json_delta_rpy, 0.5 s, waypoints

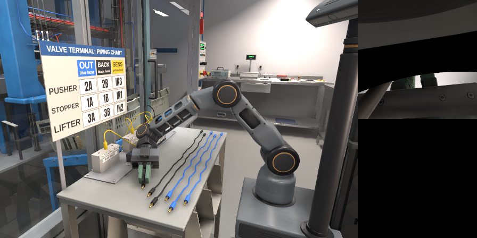R 483 272 22, -34 79 -52, -92 -39 0, 11. Base. Camera 139 861 408, 34 -90 -26, -93 -36 1

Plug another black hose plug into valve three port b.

{"arm": {"position": {"x": 1.4, "y": -1.4, "z": 62.5}, "rotation": {"roll": -27.6, "pitch": -11.0, "yaw": 5.4}, "grip": 0.00}}
